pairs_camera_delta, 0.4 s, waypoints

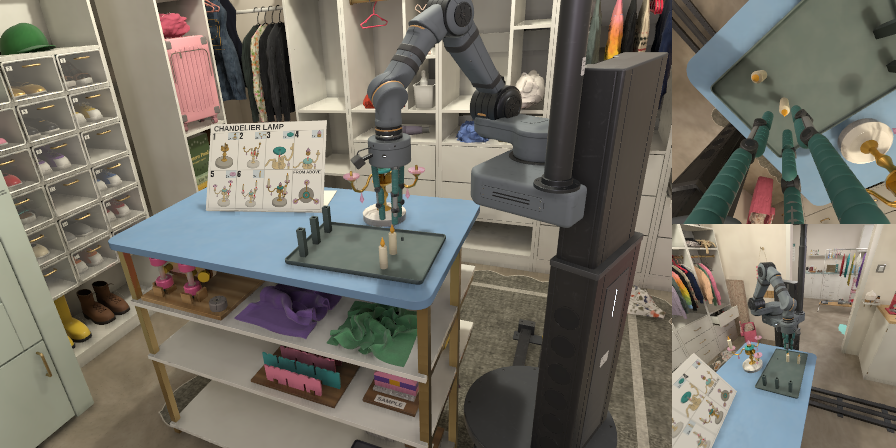R 140 -23 1188, 8 90 42, -94 -7 34, 33. Base. Camera 599, -9 -91 -41

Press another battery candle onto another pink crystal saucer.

position x=+2 y=+24 z=+13 rotation rx=-0.2 ry=-0.2 rz=+0.2 | base forward=+0 left=+0 turn_left=+0.0
